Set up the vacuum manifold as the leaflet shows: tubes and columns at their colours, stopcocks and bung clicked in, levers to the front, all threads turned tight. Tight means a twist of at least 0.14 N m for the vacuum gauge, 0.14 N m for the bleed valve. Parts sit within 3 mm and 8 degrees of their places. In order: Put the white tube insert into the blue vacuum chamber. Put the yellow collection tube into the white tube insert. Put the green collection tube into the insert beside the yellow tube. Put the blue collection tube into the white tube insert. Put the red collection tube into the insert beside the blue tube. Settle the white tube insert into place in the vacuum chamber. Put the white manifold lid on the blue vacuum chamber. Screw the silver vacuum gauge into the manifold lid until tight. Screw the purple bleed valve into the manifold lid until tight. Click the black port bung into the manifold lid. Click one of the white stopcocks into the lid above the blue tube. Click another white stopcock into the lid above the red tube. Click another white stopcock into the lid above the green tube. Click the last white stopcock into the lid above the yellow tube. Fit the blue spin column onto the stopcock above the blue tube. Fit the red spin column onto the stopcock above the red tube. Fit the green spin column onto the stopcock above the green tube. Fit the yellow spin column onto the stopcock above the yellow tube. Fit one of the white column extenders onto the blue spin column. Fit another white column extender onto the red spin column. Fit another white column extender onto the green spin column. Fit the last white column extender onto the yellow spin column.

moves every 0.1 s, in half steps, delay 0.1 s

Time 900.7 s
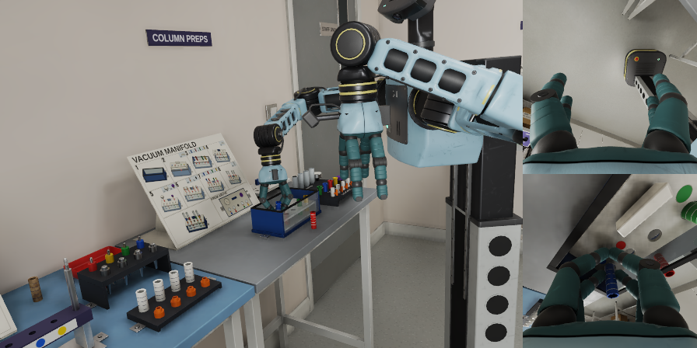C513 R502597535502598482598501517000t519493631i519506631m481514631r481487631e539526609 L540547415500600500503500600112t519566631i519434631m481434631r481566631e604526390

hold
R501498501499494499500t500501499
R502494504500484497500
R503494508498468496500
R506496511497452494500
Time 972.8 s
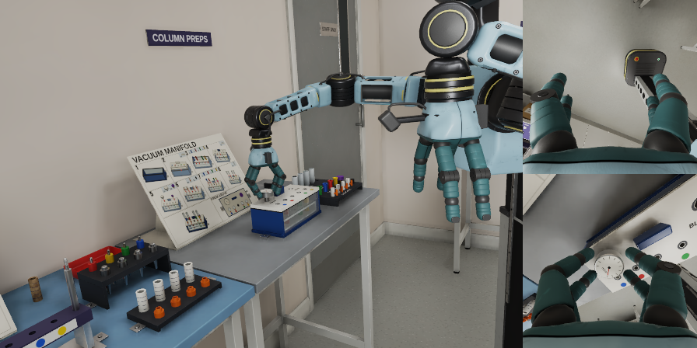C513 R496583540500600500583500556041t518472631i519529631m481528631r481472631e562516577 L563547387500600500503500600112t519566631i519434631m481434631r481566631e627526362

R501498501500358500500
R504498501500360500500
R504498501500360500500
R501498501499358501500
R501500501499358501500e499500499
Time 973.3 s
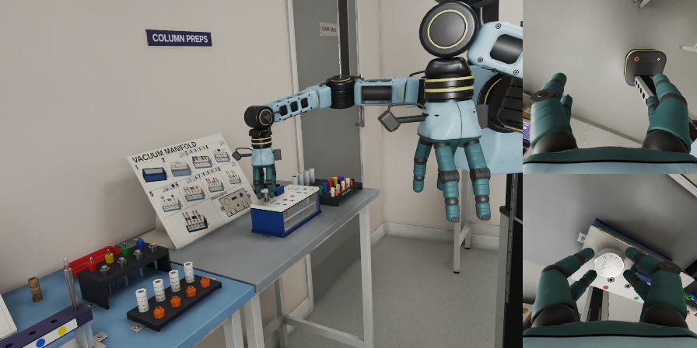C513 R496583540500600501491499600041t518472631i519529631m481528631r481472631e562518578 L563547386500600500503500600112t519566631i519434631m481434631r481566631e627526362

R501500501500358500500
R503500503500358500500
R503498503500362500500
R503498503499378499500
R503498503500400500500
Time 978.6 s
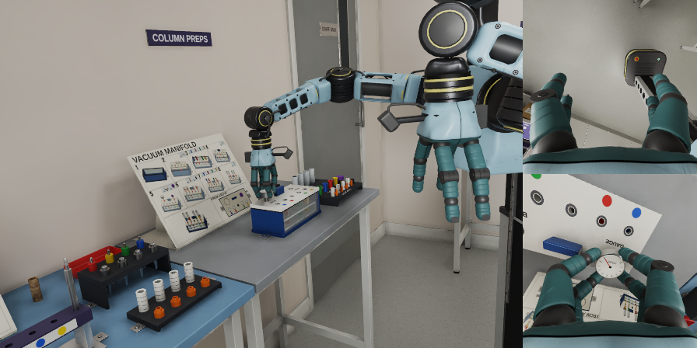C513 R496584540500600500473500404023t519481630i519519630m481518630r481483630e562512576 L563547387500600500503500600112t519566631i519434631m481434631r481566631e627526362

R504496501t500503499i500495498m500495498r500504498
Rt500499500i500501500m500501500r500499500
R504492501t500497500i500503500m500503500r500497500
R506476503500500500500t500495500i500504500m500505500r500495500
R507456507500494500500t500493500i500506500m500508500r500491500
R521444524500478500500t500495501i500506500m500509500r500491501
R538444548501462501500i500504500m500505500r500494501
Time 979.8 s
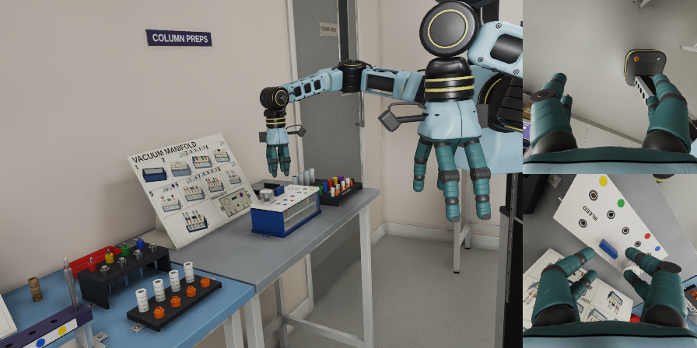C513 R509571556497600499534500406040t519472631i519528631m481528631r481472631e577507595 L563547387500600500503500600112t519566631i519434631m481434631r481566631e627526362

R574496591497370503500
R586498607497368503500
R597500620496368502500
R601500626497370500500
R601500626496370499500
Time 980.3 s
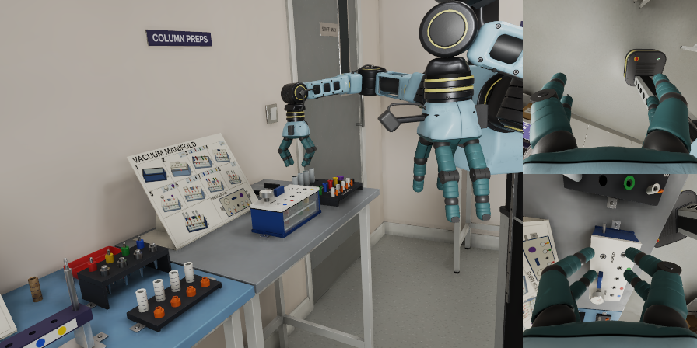C513 R527571579498600493597500476040t519472631i519528631m481528631r481472631e599515612 L563547387500600500503500600112t519566631i519434631m481434631r481566631e627526362

R601500626496370499500
R600502625496370496500
R598504621497370494500
R592504613497370494500
R580508599497368494500
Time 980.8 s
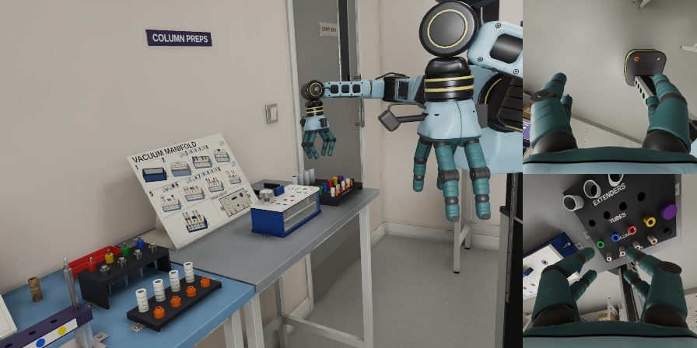C513 R549571605507599492575501566040t519472631i519528631m481529631r481472631e621523617 L563547387500600500503500600112t519566631i519434631m481434631r481566631e627526362

R570512584500370494500e544524499
R559520572500374494500e535524497
R556528566501378493500e538526497
R560554570501384493500e545528495
R565582574503390494500
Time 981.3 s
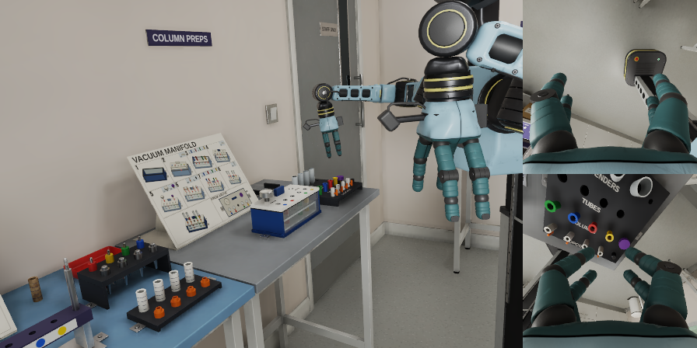C513 R562576621514599501491500600040t519472631i519528631m481529631r481472631e630528616 L563547387500600500503500600112t519566631i519434631m481434631r481566631e627526362

R554606559503396494500
R536612541504404496500
R518594519503432497500
R509568508
R504536501
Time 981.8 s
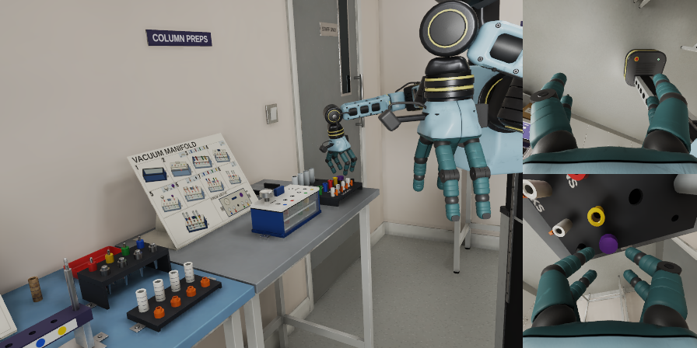C513 R569597630514598511436501577040t519472631i519528631m481529631r481472631e637531615 L563547387500600500503500600112t519566631i519434631m481434631r481566631e627526362

R503516500
hold
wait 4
R501500499
R500500497
hold
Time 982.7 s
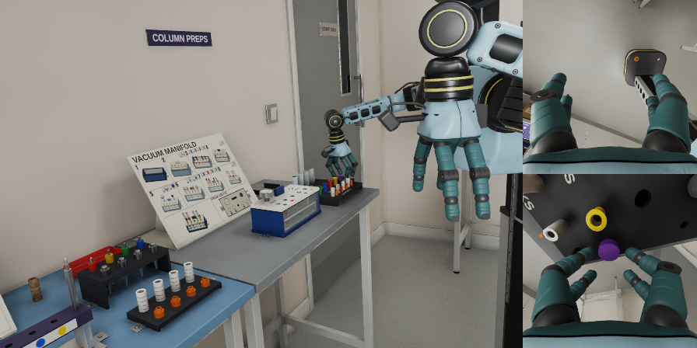C513 R569599630513598511436500576040t519472631i519528631m481529631r481472631e636530615 L563547387500600500503500600112t519566631i519434631m481434631r481566631e627526362

hold
hold
R501500499t500505500i500495500m500495500r500506500
R501500496t500511500i500489500m500489500r500512500e501508499
Rt500511500i500489500m500489500r500512500
R500500497t500504500i500494500m500491500r500505500
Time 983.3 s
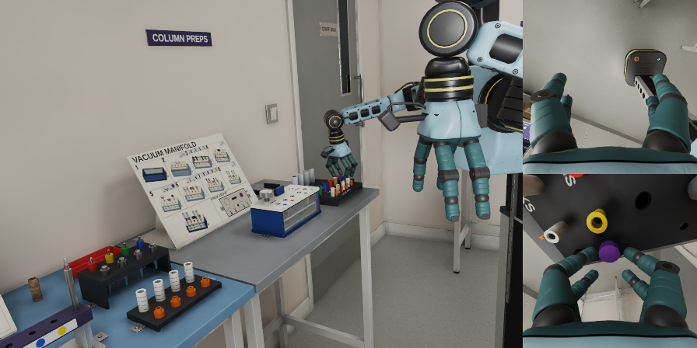C513 R569599630513598511436500576026t519480631i519522631m481522631r481479631e636531615 L563547387500600500503500600112t519566631i519434631m481434631r481566631e627526362

Rt500499500i500501500m500496500r500504500
Rt500503499i500496499r500504499
Rt500510497i500486496m500490496r500513495
Rt500516494i500477491m500482492r500520491
Rt500517493i500475489m500480490r500519490
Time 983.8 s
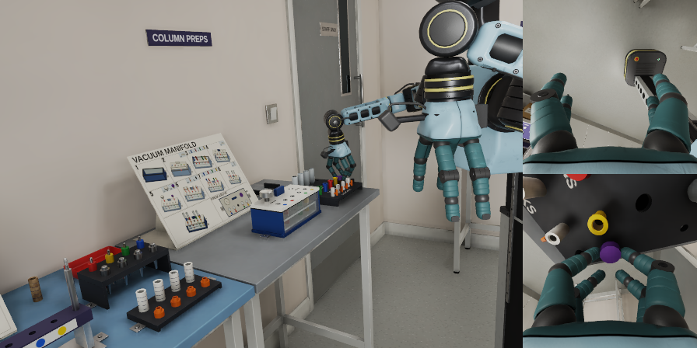C513 R569599629513598511436500576022t519482631i519520631m481512629r481490629e636531615 L563547387500600500503500600112t519566631i519434631m481434631r481566631e627526362

R503496500i500475489m500486493r500513493
R501474499m500488494r500511494
R497446494i500474489
R480416474
R462400450500498500500
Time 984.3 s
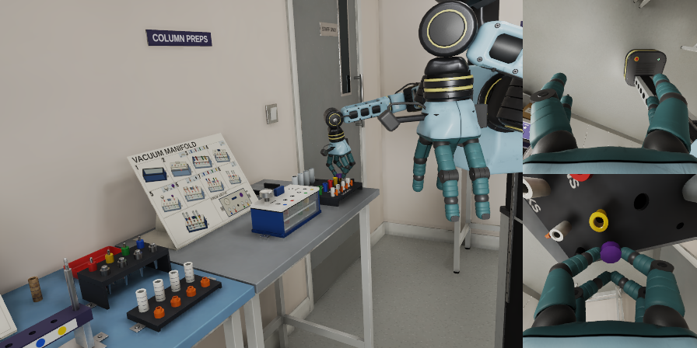C513 R568594629513599511436500576021t519483630i519520631m481507627r481496626e637531615 L563547387500600500503500600112t519566631i519434631m481434631r481566631e627526362

R436406421
R417426398
R405452382
R397470375
R397482372
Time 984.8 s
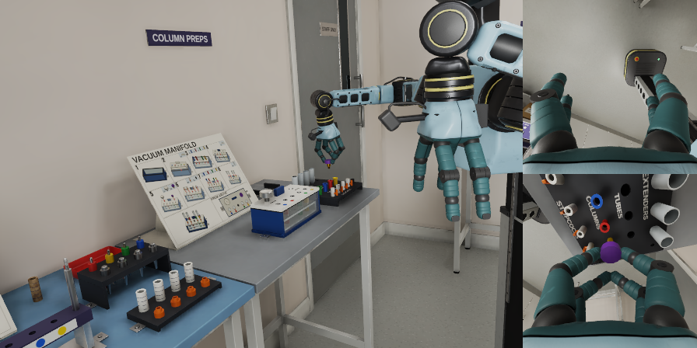C513 R553578610514598512435500576021t519483630i519520631m481507627r481496626e618523617 L563547387500600500503500600112t519566631i519434631m481434631r481566631e627526362

R397488369e365444465
R398494371
R399498374
R404506379
R415514391
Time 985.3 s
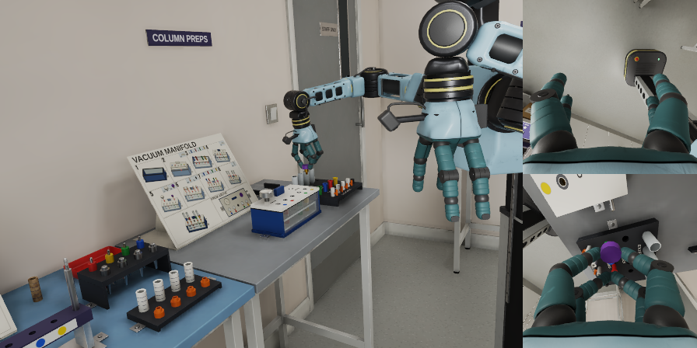C513 R530576583514598512435500576021t519483630i519520631m481507627r481496626e589513606 L563547387500600500503500600112t519566631i519434631m481434631r481566631e627526362

R441522422
R465526455
R486520482
hold
hold
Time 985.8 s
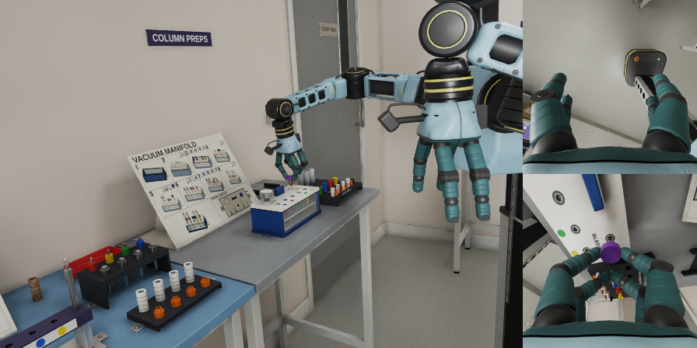C513 R519581570514598512435500576021t519483630i519520631m481507627r481496626e579513599 L563547387500600500503500600112t519566631i519434631m481434631r481566631e627526362

hold
hold
R501504499502500504500
R503508497503500506500
R501514499503500506500
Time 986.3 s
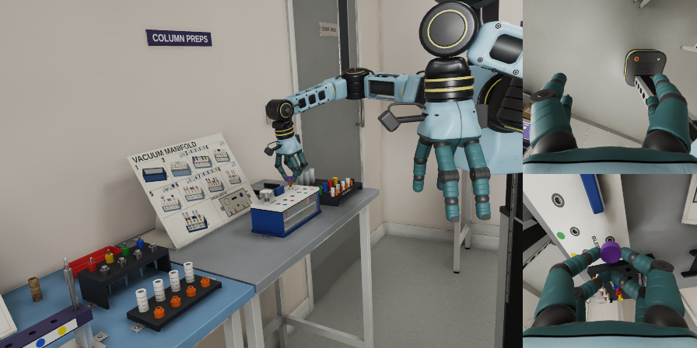C513 R519581570513599512435499576021t519483630i519520631m481507627r481496626e579513599 L563547387500600500503500600112t519566631i519434631m481434631r481566631e627526362

R503516500
R501514501
R501512501
R501508501
R501508501500504500500
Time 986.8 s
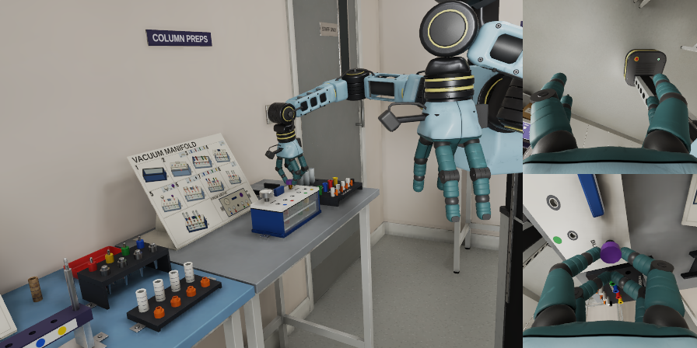C513 R519583570511599513435497576021t519483630i519520631m481507627r481496626e579514599 L563547387500600500503500600112t519566631i519434631m481434631r481566631e627526362

R503506497500528500500
R505506494500558500500
R505504488500592500500e493500493
R505504486499616499500e493498493
R502504483499630499500
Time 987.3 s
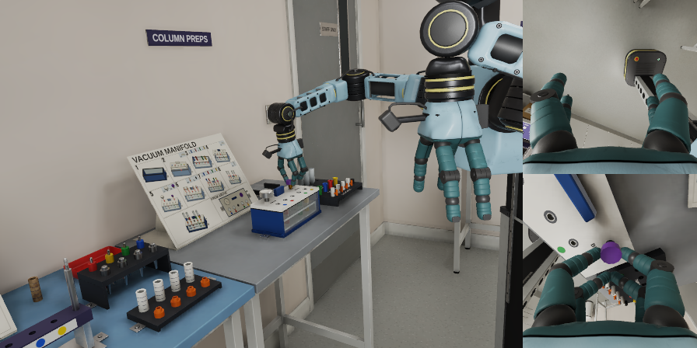C513 R520584568514599508467497594021t519483630i519520631m481507627r481496626e578514599 L563547387500600500503500600112t519566631i519434631m481434631r481566631e627526362

R499504483499634499500
R495504485499636499500t500515495i500474488
R492504485499636499500
R489504488499638499500e509498508
R487504491499638499500
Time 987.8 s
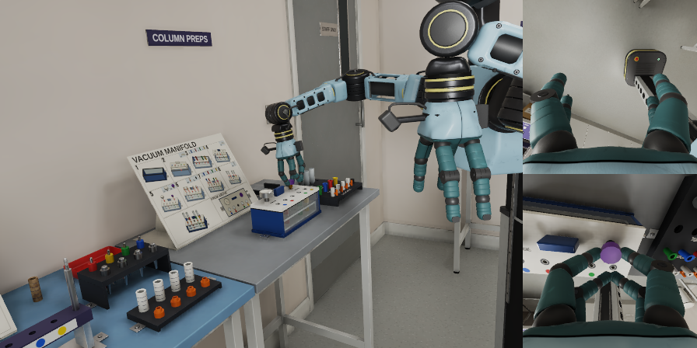C513 R519584564514599492562497579021t519483630i519520631m481507627r481496626e579515600 L563547387500600500503500600112t519566631i519434631m481434631r481566631e627526362

R484504494497636500500
R483504498497636500500
R483504501497636500500
R485504505499638499500e515492511
R485504508499638499500e518488510
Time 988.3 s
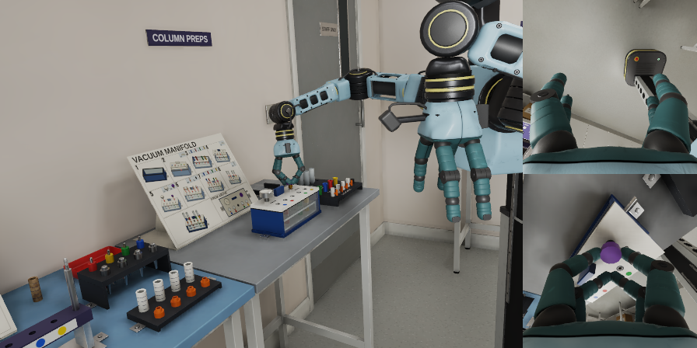C513 R514584563500599483599498488021t519483630i519520631m481507627r481496626e583514603 L563547387500600500503500600112t519566631i519434631m481434631r481566631e627526362

R486504512497636500500e515486508
R489504515499636501500
R492504517499636501500
R497504519499636501500
R500504518497636500500
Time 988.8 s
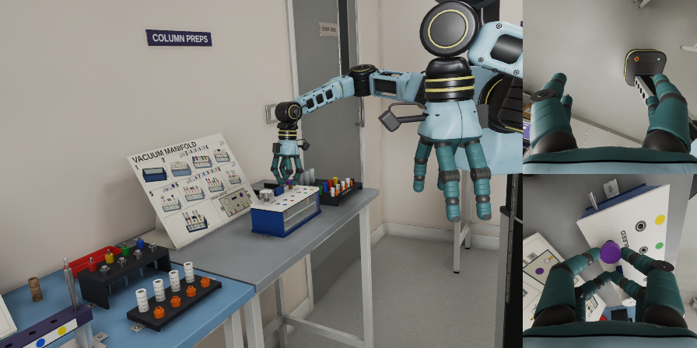C513 R511584566485599491542498409021t519483631i519520631m481507627r481496626e586511604 L563547386500600500503500600112t519566631i519434631m481434631r481566631e627526362

R504504520497636500500e494504497
R507504519497634500500e491500495
R508504515500620500500
R509504511500598500500
R507504507500562500500
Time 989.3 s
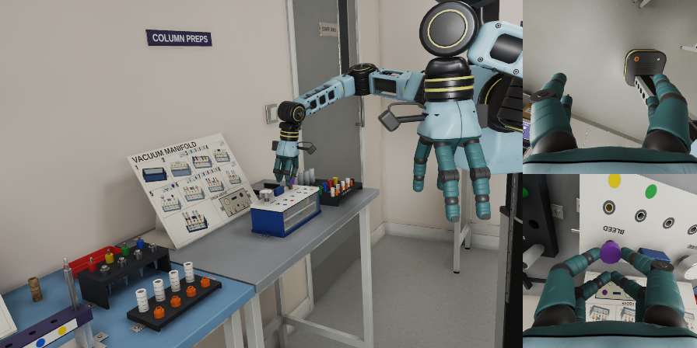C513 R512584570484598506449497414021t519483631i519520631m481507627r481496626e585510603 L563547387500600500503500600112t519566631i519434631m481434631r481566631e627526362

R504504504
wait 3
R501502501t500508498i500486496m500494498r500506498
Rt500499500i500499500m500501500r500501500
Rt500498500i500502500m500502500r500498500
R501502501t500496500i500504500m500504500r500496500
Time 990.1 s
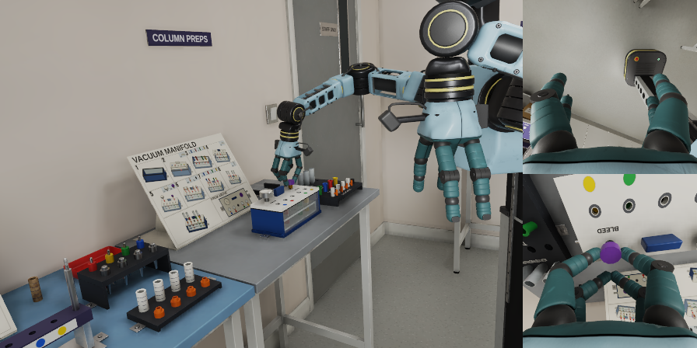C513 R512584570486599509434497425023t519481631i519521631m481508627r481495627e584510603 L563547387500600500503500600112t519566631i519434631m481434631r481566631e627526362

Rt500495500i500505500m500508501r500489502
Rt500495500i500505500m500511503r500487503
Rt500498500i500501500m500510503r500487503
R501496499501496501500i500499500m500508502r500491502
R498482496503472500500i500498500m500505501r500494501
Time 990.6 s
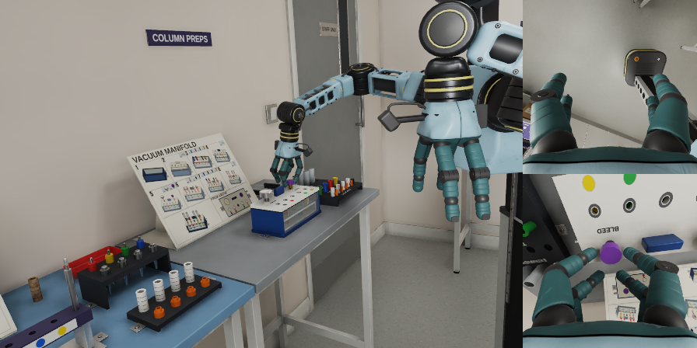C513 R512584570485599509434497425034t519476631i519526631m481519630r481481630e584510603 L563547387500600500503500600112t519566631i519434631m481434631r481566631e627526362

R495468490506442497500
R495464488506408497500m500502501r500498501
R498472485504386498500
R502484483500372500500e513502509
R503492484500366500500e509508508
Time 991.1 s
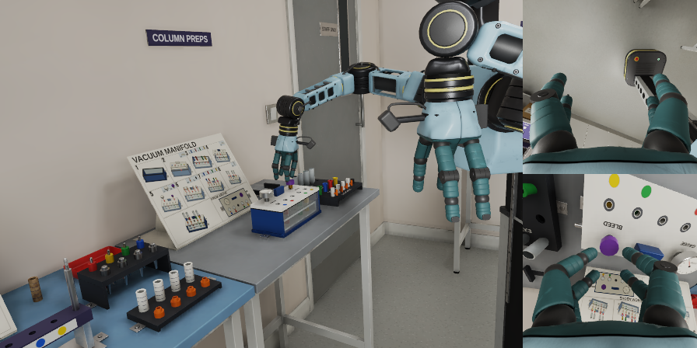C513 R511578568483599503484500401032t519476631i519524631m481524631r481476631e586510604 L563547387500600500503500600112t519566631i519434631m481434631r481566631e627526362

R505496483500366500500e506508505
R509500484500366500500
R512500487500366500500
R515500489500366500500
R518500492500366500500
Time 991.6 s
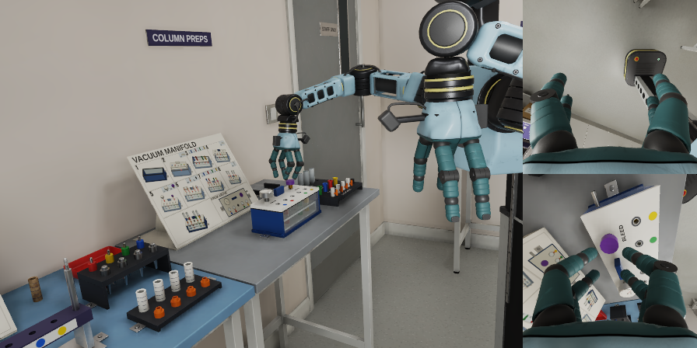C513 R512578564489599487575500434032t519476631i519524631m481524631r481476631e586512605 L563547387500600500503500600112t519566631i519434631m481434631r481566631e627526362

R521500495500364500500
R520498499499364501500e485502489
R520500502500366500500
R519506506500366500500
R519512509500366500500
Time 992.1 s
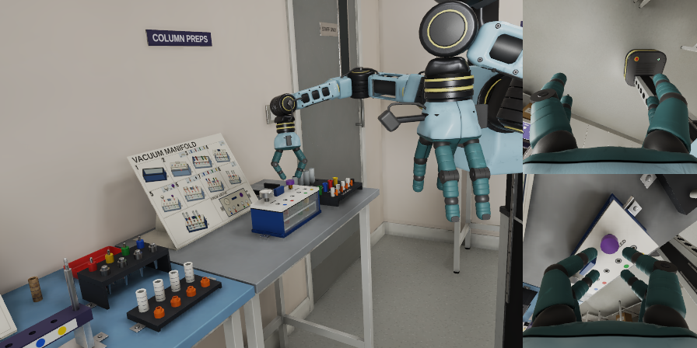C513 R517578563505599484596500529032t519476631i519524631m481524631r481476631e583514602 L563547387500600500503500600112t519566631i519434631m481434631r481566631e627526362

R516524512500366500500
R514530515500366500500e478508483
R509526517500366500500e478506483
R508514518500366500500e485500487
R505504518500366500500e490498491
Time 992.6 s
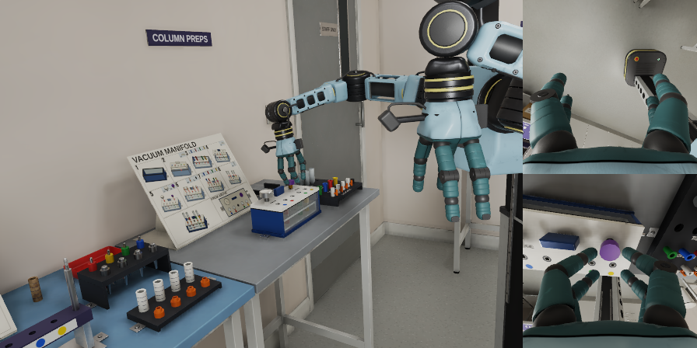C513 R519583566517598496526500597032t519476631i519524631m481524631r481476631e579515599 L563547387500600500503500600112t519566631i519434631m481434631r481566631e627526362

R501500520500364500500
R497500519500364500500
R492500517500366500500
R488500513500366500500
R486498512500366500500
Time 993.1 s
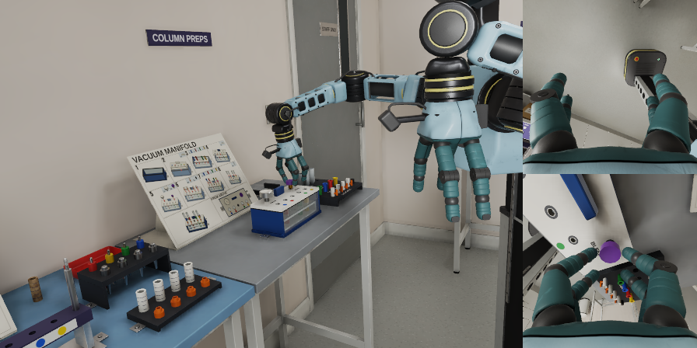C513 R519583570513598512431500573032t519476631i519524631m481524631r481476631e579516599 L563547387500600500503500600112t519566631i519434631m481434631r481566631e627526362

R485498508500366500500e506496505
R485498505500370500500e513492509
R486500501500384500500
R490500499500406500500
R494498500500440500500
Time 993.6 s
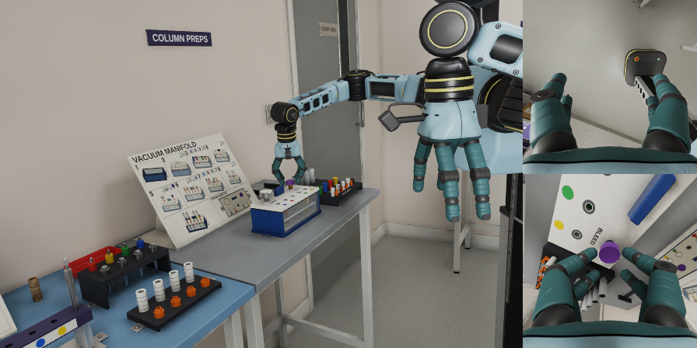C513 R515583571498599517401500486032t519476631i519524631m481524631r481476631e581515601 L563547387500600500503500600112t519566631i519434631m481434631r481566631e627526362

hold
hold
R503500500
hold
hold
hold
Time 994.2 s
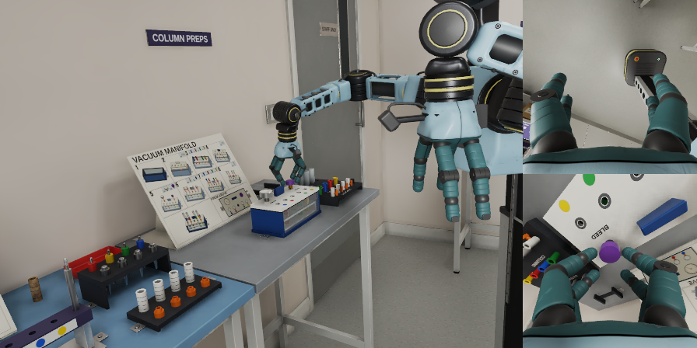C513 R514583571495599516405500467032t519476631i519524631m481524631r481476631e581515601 L563547387500600500503500600112t519566631i519434631m481434631r481566631e627526362

R501500501t500504500i500495500m500494500r500505500
R503502503
Rt500504500i500495500m500494500r500505500
Rt500504500i500495500m500495500r500505500
Rt500501500i500498499m500498499r500502499
Rt500506498i500489496m500490496r500509496
Rt500511495i500480492m500483492r500517492
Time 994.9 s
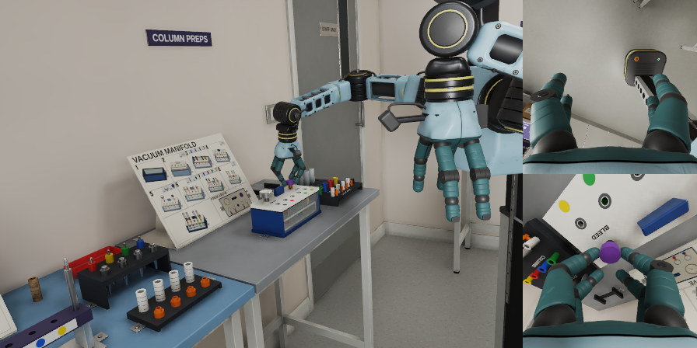C513 R514584571495599516405500468024t519480631i519521631m481516631r481483631e582515602 L563547387500600500503500600112t519566631i519434631m481434631r481566631e627526362

R501500501500504500500t500515494i500475489m500479490r500521490
R506498503500528500500m500485493r500515493
R511498502500560500500t500515495i500475490
R516498501500598500500
R520498499500622500500
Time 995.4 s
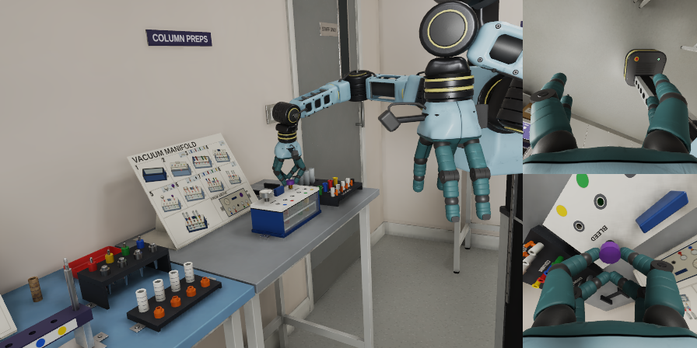C513 R515584572498599517401500489021t519482630i519519631m481505627r481494626e580515601 L563547387500600500503500600112t519566631i519434631m481434631r481566631e627526362

R520498496500636500500e485496487
R519500493500640500500
R516500488501642501500
R515500486500642500500
R512500484500644500500
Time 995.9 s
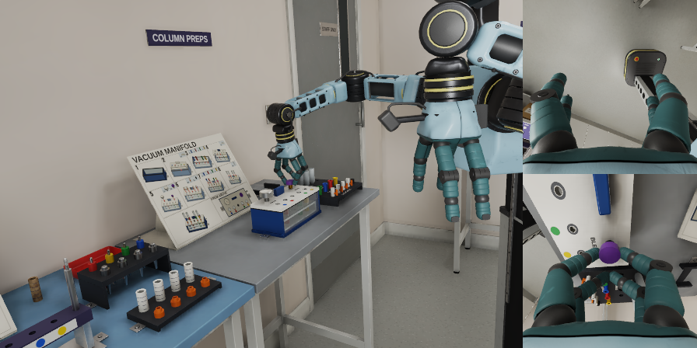C513 R519584570513599511438500579021t519481630i519519631m481505627r481494626e578516599 L563547387500600500503500600112t519566631i519434631m481434631r481566631e627526362

R508500483500642500500e503500503
R502500483500642500500e504498504
R499498483500642500500e509500508
R493500483499644501500e513502512
R492500485499642501500e515500513
